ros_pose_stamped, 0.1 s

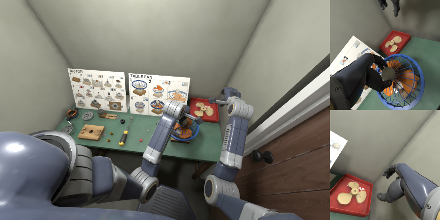R 654 -152 252, 46 5 -88, 89 -5 46, 55, tips 15 12 124, 24 82 126, 7 82 125, -10 40 66, -21 39 59. L 497 34 180, 0 0 -100, -98 22 0, 38, tips 16 -20 124, 24 -74 125, 7 -72 126, -10 -43 56, -22 -42 51. Base. Camera 106 22 741, 60 18 -78, 29 -96 0
right_pose: {position: {x: 0.6543, y: -0.1519, z: 0.2521}, orientation: {x: 0.698, y: 0.675, z: 0.189, w: 0.148}}
right_gripper: {position: 0.0552}
right_thumb: {thumb_x: 0.0146, thumb_y: 0.0118, thumb_z: 0.1245}
right_index: {index_x: 0.0238, index_y: 0.0820, index_z: 0.1255}
right_middle: {middle_x: 0.0068, middle_y: 0.0819, middle_z: 0.1254}
right_ring: {ring_x: -0.0097, ring_y: 0.0405, ring_z: 0.0658}
right_little: {little_x: -0.0214, little_y: 0.0391, little_z: 0.0594}
left_pose: {position: {x: 0.4974, y: 0.0340, z: 0.1800}, orientation: {x: -0.625, y: 0.781, z: 0.000, w: 0.002}}
left_gripper: {position: 0.0375}
left_thumb: {thumb_x: 0.0159, thumb_y: -0.0201, thumb_z: 0.1243}
left_index: {index_x: 0.0240, index_y: -0.0735, index_z: 0.1252}
left_middle: {middle_x: 0.0067, middle_y: -0.0717, middle_z: 0.1255}
left_ring: {ring_x: -0.0103, ring_y: -0.0428, ring_z: 0.0560}
left_little: {little_x: -0.0220, little_y: -0.0420, little_z: 0.0507}
base: {forward: 0.0000, left: 0.0000, turn_left: 0.000}

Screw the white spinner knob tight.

right_pose: {position: {x: 0.6540, y: -0.1517, z: 0.2524}, orientation: {x: 0.698, y: 0.674, z: 0.189, w: 0.148}}
right_thumb: {thumb_x: 0.0139, thumb_y: 0.0111, thumb_z: 0.1245}
right_index: {index_x: 0.0236, index_y: 0.0819, index_z: 0.1255}
right_middle: {middle_x: 0.0067, middle_y: 0.0818, middle_z: 0.1254}
right_ring: {ring_x: -0.0097, ring_y: 0.0405, ring_z: 0.0660}
right_little: {little_x: -0.0210, little_y: 0.0390, little_z: 0.0594}
left_pose: {position: {x: 0.4966, y: 0.0334, z: 0.1696}, orientation: {x: -0.624, y: 0.781, z: 0.001, w: 0.000}}
left_gripper: {position: 0.0223}
left_thumb: {thumb_x: 0.0213, thumb_y: -0.0633, thumb_z: 0.1072}
left_index: {index_x: 0.0210, index_y: -0.0506, index_z: 0.1182}
left_middle: {middle_x: 0.0060, middle_y: -0.0514, middle_z: 0.1178}
left_ring: {ring_x: -0.0104, ring_y: -0.0430, ring_z: 0.0559}
left_little: {little_x: -0.0215, little_y: -0.0416, little_z: 0.0509}
base: {forward: -0.0001, left: 0.0000, turn_left: 0.000}
